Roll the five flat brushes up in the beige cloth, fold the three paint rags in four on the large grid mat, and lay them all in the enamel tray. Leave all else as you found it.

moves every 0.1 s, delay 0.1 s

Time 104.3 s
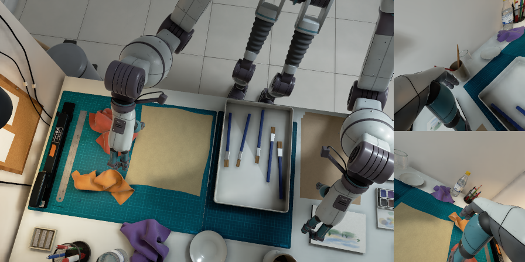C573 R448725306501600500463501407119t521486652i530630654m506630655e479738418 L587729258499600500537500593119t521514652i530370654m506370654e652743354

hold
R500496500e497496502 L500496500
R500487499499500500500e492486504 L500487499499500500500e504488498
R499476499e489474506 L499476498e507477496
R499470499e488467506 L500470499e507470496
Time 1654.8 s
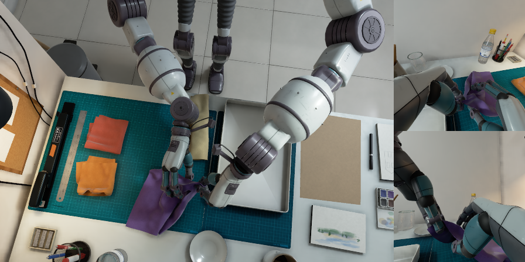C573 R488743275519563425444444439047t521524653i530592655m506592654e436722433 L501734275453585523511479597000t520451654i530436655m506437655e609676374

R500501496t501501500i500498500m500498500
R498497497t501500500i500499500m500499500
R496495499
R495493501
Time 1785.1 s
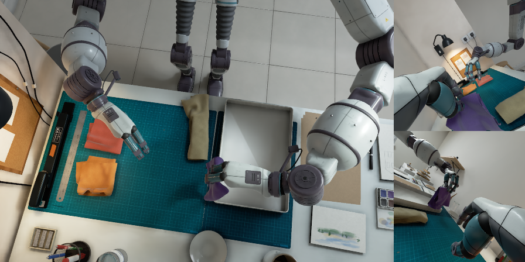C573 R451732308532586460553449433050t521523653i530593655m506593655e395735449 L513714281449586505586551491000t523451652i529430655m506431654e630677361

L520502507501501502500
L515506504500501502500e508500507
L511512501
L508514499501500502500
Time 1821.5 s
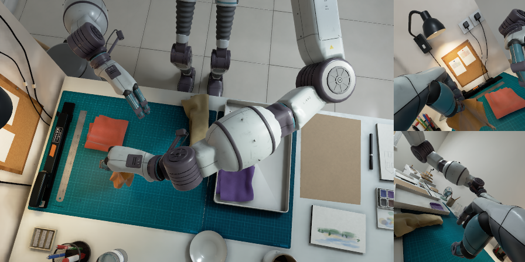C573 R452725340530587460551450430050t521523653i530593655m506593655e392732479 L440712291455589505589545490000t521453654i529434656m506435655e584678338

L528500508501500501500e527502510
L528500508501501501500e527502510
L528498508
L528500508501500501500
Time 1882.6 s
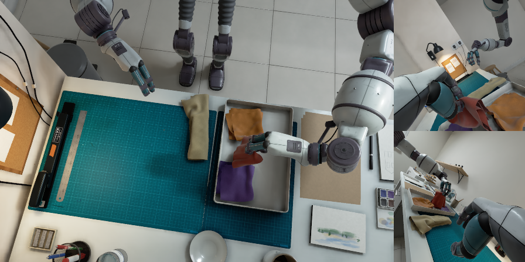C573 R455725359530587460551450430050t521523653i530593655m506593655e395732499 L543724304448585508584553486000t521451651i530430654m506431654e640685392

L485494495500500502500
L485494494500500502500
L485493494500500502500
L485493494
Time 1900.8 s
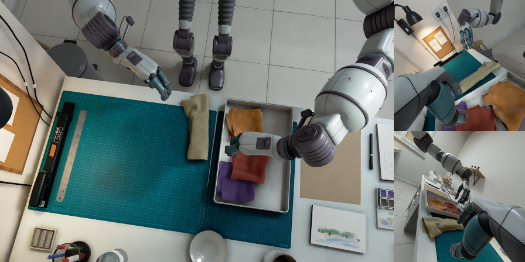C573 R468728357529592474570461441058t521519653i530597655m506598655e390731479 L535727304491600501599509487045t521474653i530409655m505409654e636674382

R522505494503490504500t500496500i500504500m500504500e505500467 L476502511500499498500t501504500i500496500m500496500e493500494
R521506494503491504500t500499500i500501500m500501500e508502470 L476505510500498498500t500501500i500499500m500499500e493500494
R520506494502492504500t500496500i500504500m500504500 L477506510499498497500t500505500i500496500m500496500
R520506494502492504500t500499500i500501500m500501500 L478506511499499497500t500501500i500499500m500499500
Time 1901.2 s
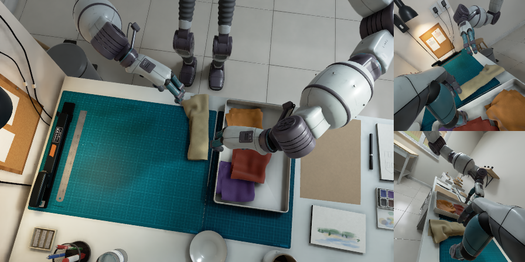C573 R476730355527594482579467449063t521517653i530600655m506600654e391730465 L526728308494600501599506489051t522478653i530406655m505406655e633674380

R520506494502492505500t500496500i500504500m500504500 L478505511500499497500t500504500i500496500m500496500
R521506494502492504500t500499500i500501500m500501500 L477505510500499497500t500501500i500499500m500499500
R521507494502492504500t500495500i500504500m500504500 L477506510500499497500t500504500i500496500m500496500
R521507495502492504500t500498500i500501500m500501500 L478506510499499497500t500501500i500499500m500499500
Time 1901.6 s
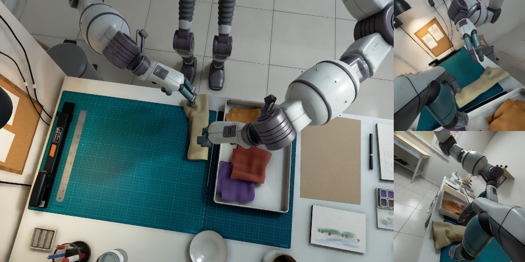C573 R484732353522597487587474458068t521514653i530603655m505603655e394730454 L517730312499600500600501491057t521481653i530403655m505403655e629675377

R520506494502492504500t500495500i500504500m500504500 L478506511499499497500t500504500i500496500m500496500
R520506494502492504500t500499500i500501500m500501500 L478505510500499497500t500501500i500499500m500499500e488501492
R521506494502492504500t500496500i499505500m500505500 L477506511500499497500t500504500i500496500m500496500e487501492
R519506495502493504500t500496500i499504500m500505500 L479506510500499498500t500506500i500494500m501495500e487501493
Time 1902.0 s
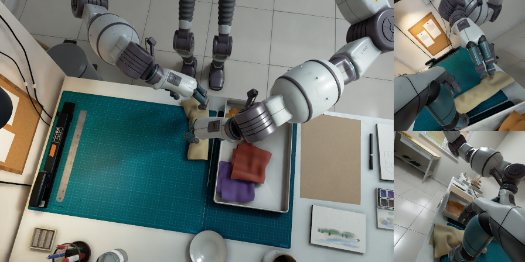C573 R494736350517598493593481469076t521510653i530606655m505606655e399730443 L507733317505600500600495493064t521484653i530400655m505400655e624677374

R512504497502495503500t500496500i500504500 L487504507500499499500e492502496
Lm500497500
L500500500499500500500
hold
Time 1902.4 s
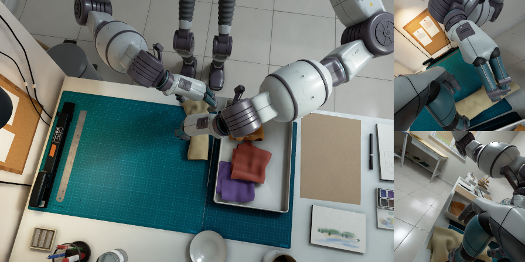C573 R499738349513599497596486475084t521506653i530610655m505611655e403729436 L501735320507600500600493494074t521489653i530394655m506395655e620677372

hold
L510499498500500504500t500498500i500502500m500502500
L520497497501499508500t501496500m500501500
L526496496501499510500t501490500i499506500m500503500
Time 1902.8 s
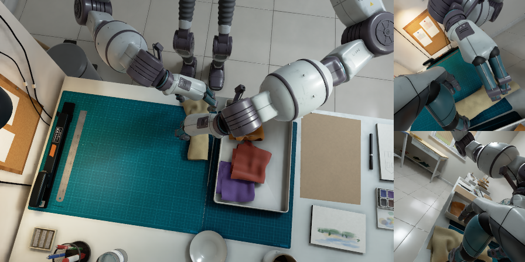C573 R498738349514599497596486475084t521506653i530610655m505611654e403729436 L502735319505600499600495494074t521489653i530394655m506395655e622677373

L526496497501500510500t500497500i500502500
L525497497500500509500i500501500m500501500
L524498497500499509500t500496500i500503500m500503500
L524497496501499510500t500499500i500502500m500502500
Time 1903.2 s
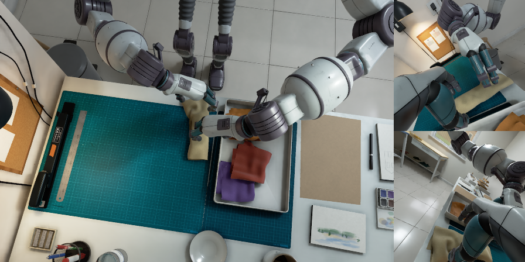C573 R499738349514599497596486475084t521506653i530610655m505611654e403729436 L512733318491600500599509494066t522484653i530398655m506397655e632679381

L525498496501500510500t500496500i500505500m500505500
L525497496501500510500i500504500m500505500e517501518
L525499497501499509500t500497500i500502500m500501500e516501517
L520501498501499509500t500501500i500501500m500501500e513504516
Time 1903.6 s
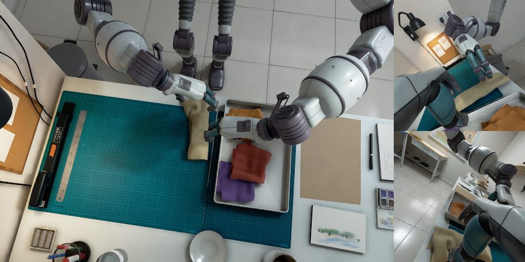C573 R499738349514599497596486475084t521506653i530610655m505611654e403729437 L521732316477597501597523495058t522481653i530403655m506402655e640680389

R500500500 L516506499501500509500t500498500i500503500m500504500e508508515
L514508499500500509500t500497500m500502500
L514509499500500508500t500499500i500501500
L514510500501500508500t500498500i500502500m500502500
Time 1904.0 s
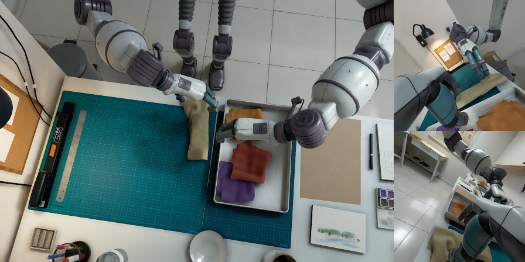C573 R499737349514599497596486475084t521506653i530610655m505611654e403729436 L528732316465594501593535496053t522479653i530405655m506405655e644682395

L514508499501499509500t500497500i500503500
L514508499500499509500t499500500i500501500m500502500
L514508499500499508500t500498500i500502500m500503500
L513508499501500508500t500496500i500503500
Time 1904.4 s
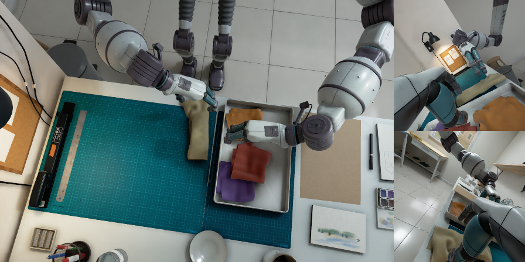C573 R499737349514599497596486475084t521506653i530610655m505611654e403729436 L533735315455589501589545497049t522477653i530408655m506406655e645687401

L512509499501500508500t500499500i500502500m500501500
L508511499500500505500t500498500i500502500m500501500e499507505
L503512500t500501500i500499500e499504502
L500512500500500500500e498504500
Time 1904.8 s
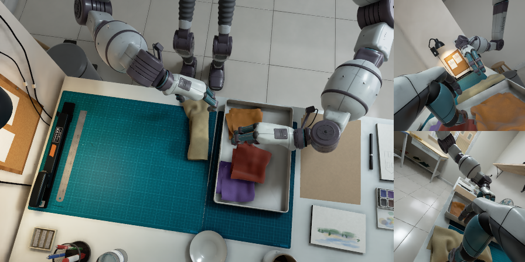C573 R499738349514599497596486475084t521506653i530610655m505611654e403729436 L538738315445583502583555498045t522475653i530410655m506409655e645691405

L499512501i500499500e497505501
L499512501e497505501
L499512501e497505501
L500513500e497505500
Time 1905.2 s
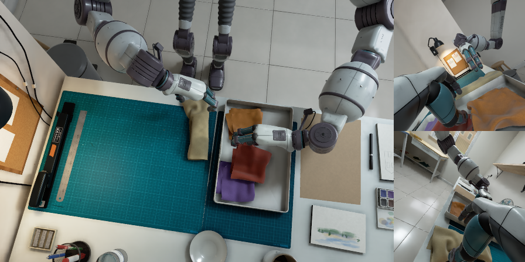C573 R499737349514599497596486475084t521506653i530610655m505611654e403729436 L538744315444583501583556498046t522475653i530409655m506409655e644693405

L500511500e497504500
L497507500
L494502500
L493500500
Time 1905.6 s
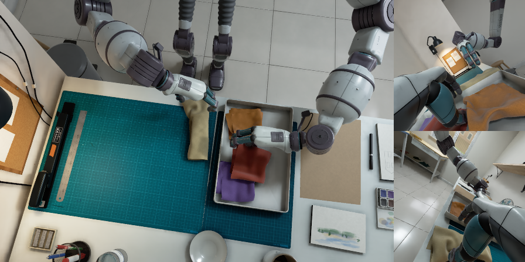C573 R499737349514599497596486475084t521506653i530610655m505611654e403729436 L538748315444583501583556498045t522475653i530409655m506409655e642695405

L492500500
L492500500
L492500501
L492500501t499500500
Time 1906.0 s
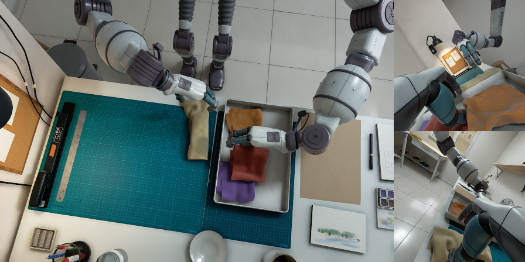C573 R499737349514599497596486475084t521506653i530610655m505611654e403729436 L535748315444583502583556498045t522475653i530409655m506409655e641696404

L492501501
L493500500
L493500500
hold
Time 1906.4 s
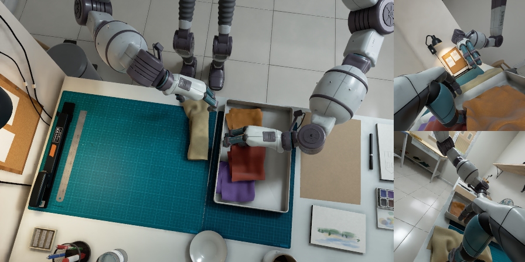C573 R499737349514599497596486475084t521506653i530610655m505611654e403729436 L531749315444583501583556498045t521475653i530409655m506409655e640697403

hold
Lt501500500
hold
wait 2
L501493499500501500500
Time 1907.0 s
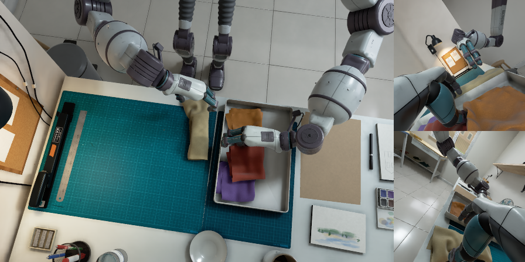C573 R499737349514599497596486475084t521506653i530610655m505611654e403729436 L530748315444583501583556498045t521475653i530409655m506409655e640697403

L502486498500502499500t500496500i500503500m500502500
L502482498500502499500t500499500i500502500e504488494
L502484497500502499500t500498500m500501500
L503490491500503499500t500493499i500505499m500503499
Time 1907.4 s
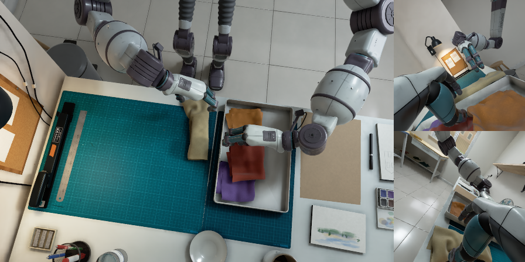C573 R499737349514599497596486475084t521506653i530610655m505611654e403729436 L531744315445584502583555496041t522473653i530411655m506411655e641695402

L503497484500504500500t500498500i500502500m500502500
L503501480500504500500t500498500i500502500
L503500478500504500500t500502500
L503500479500504500500t500499500i500501500
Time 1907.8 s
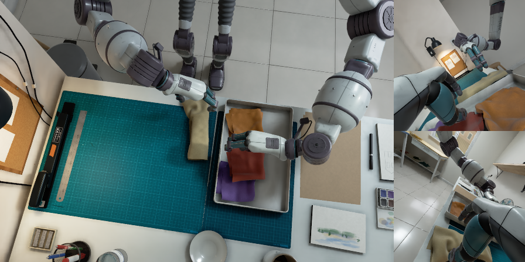C573 R499738349513599497596486475084t521506653i530610655m505611654e403729436 L532742309446584505583555491036t522469653i530414654m506413654e637694397

L503501481500504500500t500495499i500504499m500502499
L502506488t500501500i500501500m500501500
L500510495t500497500i500502500m500502500
L500512499t500503501i500498501m500500501e498500498
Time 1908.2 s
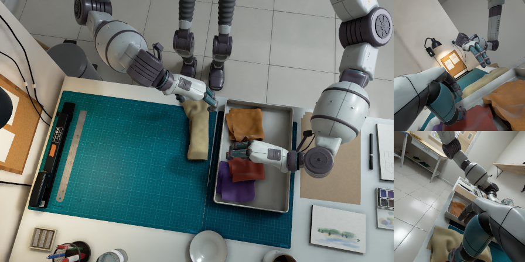C573 R499738349513599497596486475084t521506653i530610655m505611654e403729436 L533743302445583508582555487033t522468652i530416654m506414654e630695390

L500511500500500499500e498500498
L500511499
L499511499t500501500
L497507499
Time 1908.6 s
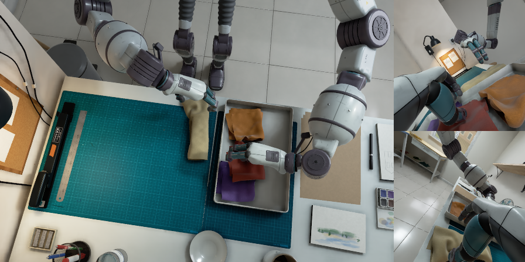C573 R499737349513599497596486475084t521506653i530610655m505611654e403729436 L533747302446584508583554487035t522470653i530415655m506414655e628695390

L495503500
L494500501
L493500501
L493500500
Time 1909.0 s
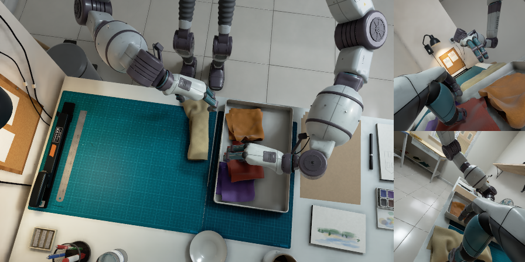C573 R499737349514599497596486475084t521506653i530610655m505611654e403729436 L532749302446584508583554487035t522470653i530415655m506414655e627696389

L493501500
L494500500
L494500501
L496500501
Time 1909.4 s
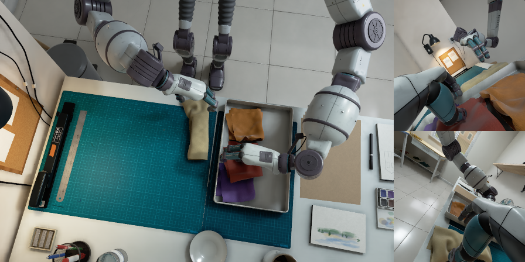C573 R499737349514599497596486475084t521506653i530610655m505611654e403729436 L529749302446584508583554487035t522470653i530415655m506414655e626697389

hold
hold
L499492500500500499500t499501501i500499500m500499500
L499484500500499498500t499502501
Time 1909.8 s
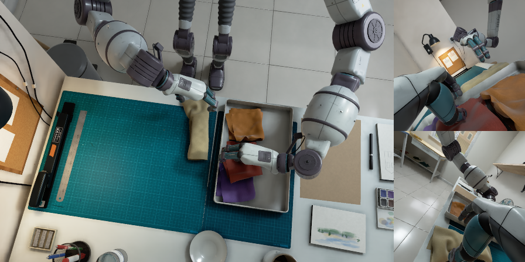C573 R499737349514599497596486475084t521506653i530610655m505611654e403729436 L528749302446584508583554487035t522470653i530414655m506414655e625697389

L499479499t500502500i500498500e510488498
L500480500499499498500t500500499i500499500
L500480500500499498500t500501500i500498500m500499500
L498480500500499497500t501500500i500500499
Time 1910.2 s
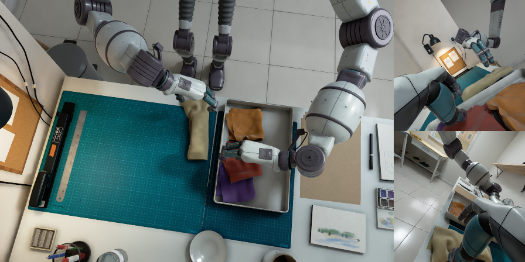C573 R499738349514599497596486475084t521506653i530610655m505611654e403729436 L528741302449586507585551488038t521471653i530413655m506413655e629693388

L492485504499499494500t500504500i500497500m500496500
L486490509499499491500t500501500i500499500m500499500
L482492512499499490500t500504499i500496500m500497499
L482491511499499490500t500501500i500499500m500500499
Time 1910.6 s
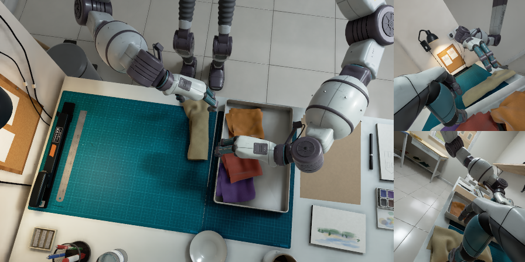C573 R499738349514599497596486475084t521506653i530610655m505611654e403729436 L524735304458590505590543489042t521474653i530411655m506410655e632689387

L483492511498499490500t500504500i500496500m500496500e503484492
L483492511498499490500t500501500i500499500m500498500
L482492511499499489500t500504500i500496500m500495500
L481494511499499489500t500501500i500499500m500499500
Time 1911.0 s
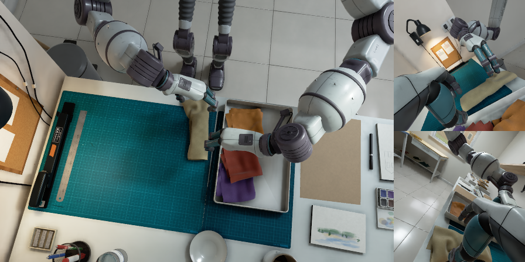C573 R499737349513599497596486475084t521506653i530610655m505611654e403729436 L518732309472596503595528490048t521476653i530408655m506408654e633683384

L482496510499499490500t500504500i500496500m500496500
L483501510499499491500t500501500i500499500m500499500
L483504511499499491500t501504500i500496500m500496500
L483504510499499490500t501501500i500499500m500499500
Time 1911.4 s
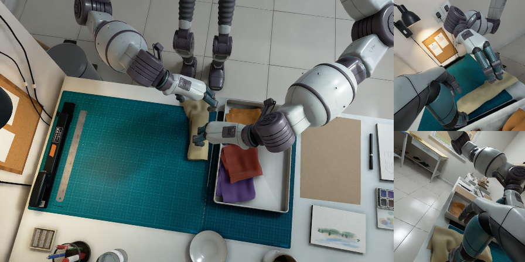C573 R499738349513599497596486475084t521506653i530610655m505611654e403729436 L512732313485599501598516491054t521479653i530405655m506404654e630679379

L483504510499499490500t500504500i500496500m500496500e488491486
L482504510499499491500t500501500i500499500m500499500
L483504510500498491500t500505500i500496500m500496500
L484504510500499491500t500507500i500493500m500494500
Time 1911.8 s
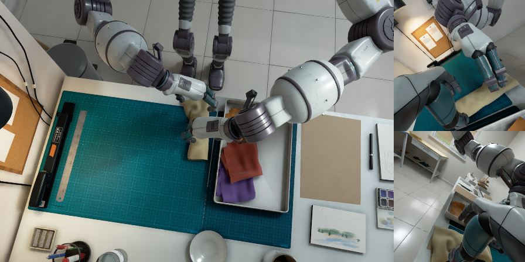C573 R499738349513599497596486475084t521506653i530610655m505611654e403729436 L504734317500600500600500493060t521482653i530402655m506401654e625676374

L490501506t500507500i500493500m500493500
L496500502499500498500t500505500
L500500500
hold
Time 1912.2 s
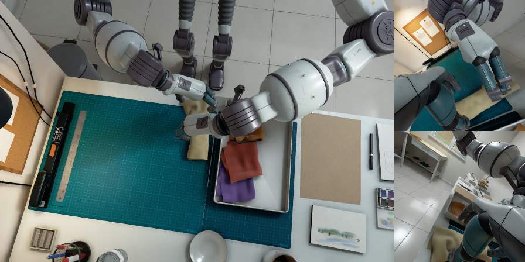C573 R498737349514599497596486475084t521506653i530610655m505611654e403729436 L501735319507600499600493494074t521489653i530395655m506394654e621675371

R501501500t500501500m500499500 L500501500
R501505502500499501500t500502500 L498505502
R503509504500498503500t500506500i500497500m500498500 L497510505i500499500
R503512505501497504500t500501500i500498500 L497514506
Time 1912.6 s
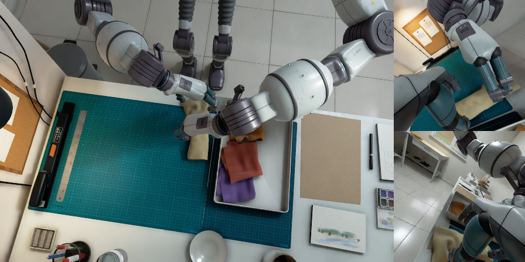C573 R499739350513599497596487476083t521507653i530610655m505610655e403729436 L501736320507600499600493494075t521490653i530395655m506394654e621675371

R504511504501497504500t500502500 L498513506500500501500t500501500m500499500
R504512504501497504500t500507500i500496500m500496500 L497513506
R504511505501497503500t500501500i500498500m500497500 L497513506500500501500
R504511505501497503500t500502500m500498500 L497513506
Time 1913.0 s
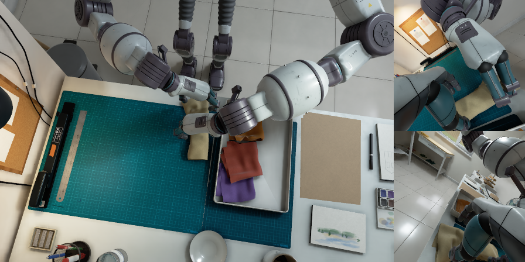C573 R500743351507600498598492480077t521511653i530608655m505608655e403729435 L500741322506600499600494494076t521490653i530394655m506394654e620678372

R503511505501497504500t500497500i500499500m500499500 L498513505500500501500
R503511503 L498511503e500503502
R502510501500499502500t500499500m500499500 L500511501500500501500e500502501
R501510500500499502500t500502500 L500509500500500501500
